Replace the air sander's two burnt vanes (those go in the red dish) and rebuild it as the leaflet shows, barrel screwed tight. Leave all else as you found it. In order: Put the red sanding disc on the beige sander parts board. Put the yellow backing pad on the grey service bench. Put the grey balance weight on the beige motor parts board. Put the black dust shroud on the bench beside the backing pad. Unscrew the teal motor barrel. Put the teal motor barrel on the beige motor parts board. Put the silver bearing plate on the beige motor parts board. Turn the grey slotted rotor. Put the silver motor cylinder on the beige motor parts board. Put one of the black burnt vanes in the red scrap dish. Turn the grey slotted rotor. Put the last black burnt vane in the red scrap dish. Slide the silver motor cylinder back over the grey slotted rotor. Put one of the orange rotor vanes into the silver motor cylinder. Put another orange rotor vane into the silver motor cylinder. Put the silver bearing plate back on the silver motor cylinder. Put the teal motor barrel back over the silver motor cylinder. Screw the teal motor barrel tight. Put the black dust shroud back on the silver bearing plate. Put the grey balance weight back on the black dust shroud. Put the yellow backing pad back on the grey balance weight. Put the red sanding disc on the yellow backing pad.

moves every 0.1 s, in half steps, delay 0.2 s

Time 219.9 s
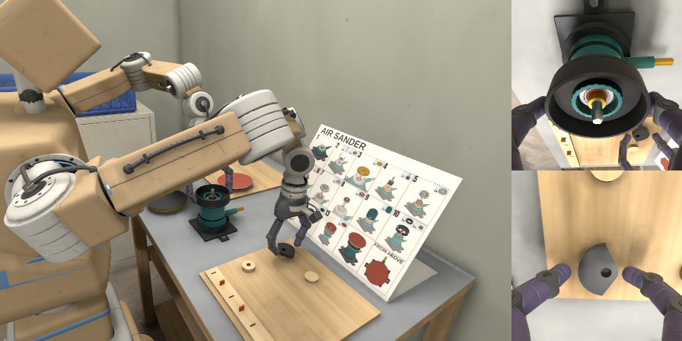C524 R521620413500600500419500442049t500467646i500532646e495531366 L471604443519594472583500556088t500554646i500449647e412533492

R485450508500426500500i500506500e481474510
R479452509500426500500 L498490499
R472456515500426500500 L498478499
R468460517500424500500 L498466499
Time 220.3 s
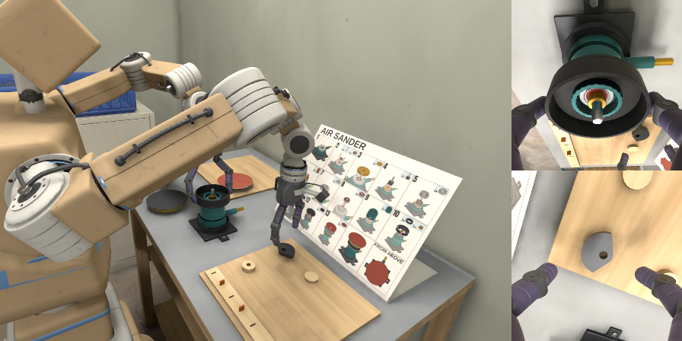C524 R519609414500600500455500411076t500453646i500546646e491524366 L471604443519594472583500556088t500554646i500449647e412533492

R466466518500426500500e483484516 L497454501
R462472521500428500500 L493456510
R459478522500428500500 L485466528
R458480523500426500500e483490520 L473478551
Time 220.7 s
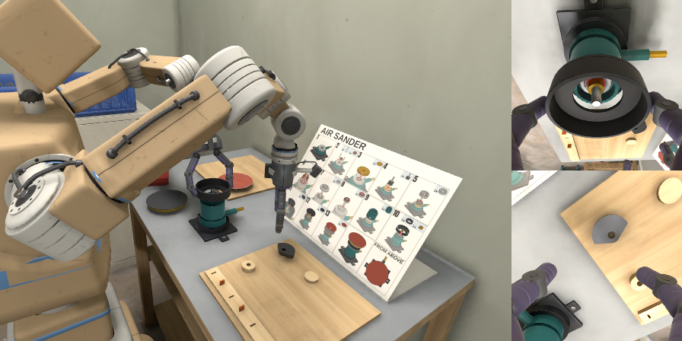C524 R512602418500600500510500400076t500453646i500546646e486519368 L471597443519594472583500556088t500554646i500449647e410529491

R456482524500426500500 L461486574
R455486526500426500500 L454496587
R456488524500426500500 L453504590
R457490525499428502500 L454510589
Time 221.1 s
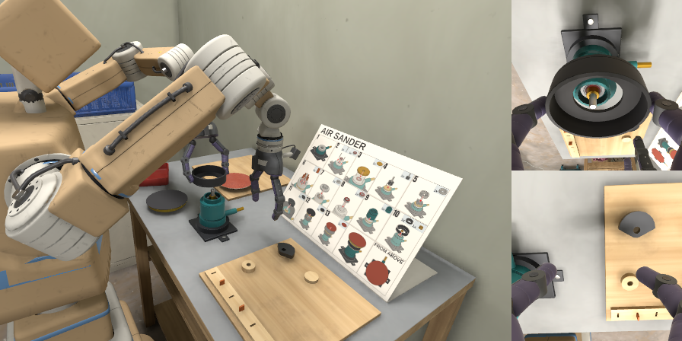C524 R504598423500600500561500421076t500453646i500546646e482515371 L465593456519594472583500556088t500554646i500449647e401528502

R456492524501426503500 L455516589e444508550
R456494524502426501500 L456524588
R457494522502428501500 L456530583
R457496522500428500500 L458540580
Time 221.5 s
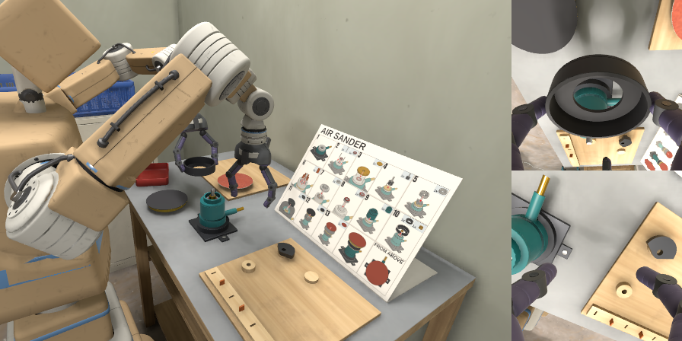C524 R494597429500600500594500465076t500453646i500546646e476512375 L455596475519594471583500556088t500554646i500449647e388530514

R458498523500428500500 L463550575
R458498523502426501500 L468562565
R457498522502426501500 L473574551
R457498522502426501500 L480578537
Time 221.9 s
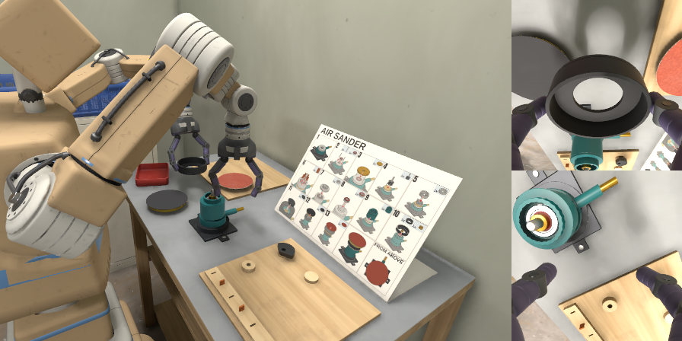C524 R485596434500600499598500518076t500453646i500546646e470510379 L447606493519594471583500556088t500554646i500449647e379537522

R458500523502428501500 L490568519
R461500522502432501500 L495554506
R464498517500442500500 L496532500
R472496510500458500500 L497518496
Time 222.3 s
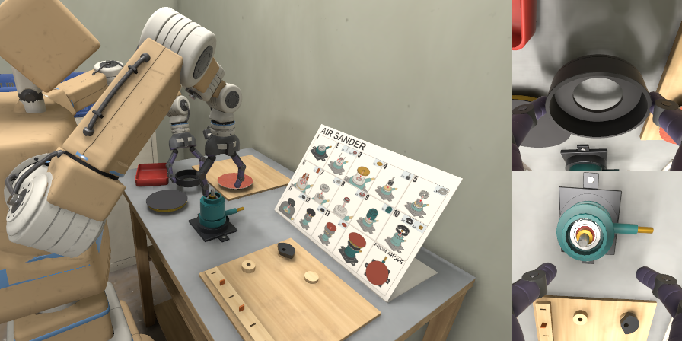C524 R476597440500600500574500567076t500453646i500546646e460507383 L443622500519594471583501556088t500554646i500449647e377546525

R487496502502482501500
hold
hold
hold
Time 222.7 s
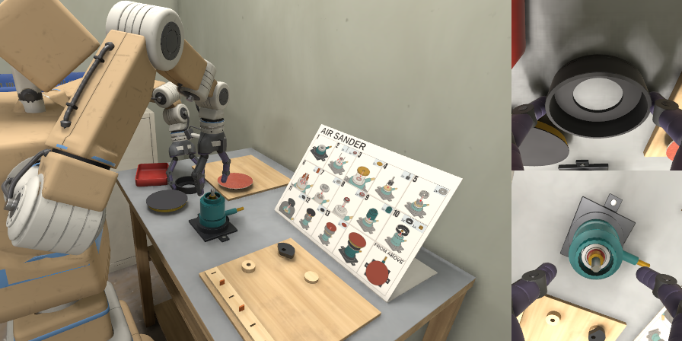C524 R472597442500600500555500584076t500453646i500546646e453505385 L443626500519594472583500556088t500554646i500449647e377547526

hold
hold
L496498498
hold
hold
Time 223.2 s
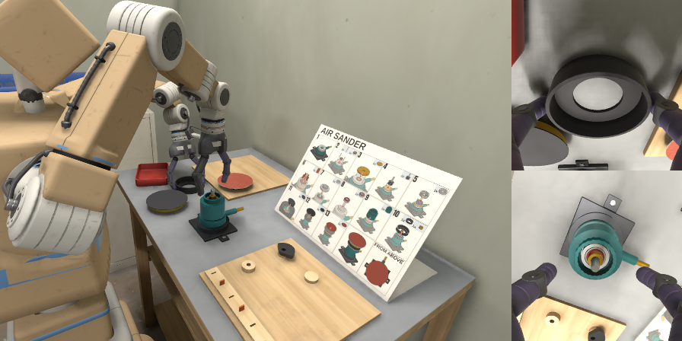C524 R472597442500600500555500583076t500453646i500546646e453505385 L443626500519594472583500556088t500554646i500449647e377548526

hold
R502498496500522500500 Lt500493500i500512500
R502498496500548500500e524510501 Lt500501500i500500501
R500498496500578500500 Lt500502500i500498500
R499498497500604500500e538518500 Lt500504500i500496500
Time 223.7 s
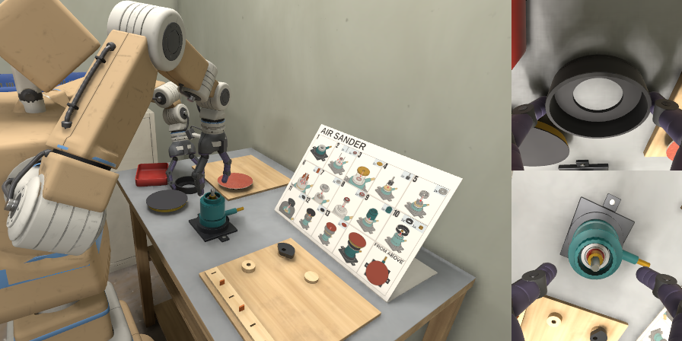C524 R472597442500600500564500577076t500453646i500546646e455506385 L443626500519594472583500556089t500555646i500449647e377548526

R499498497500612500500 Lt500507500i500491500
R499498497500616500500e537526506 Li500492500
R497498496500614500500 Lt500503500
R498500495498616499500 L499494497
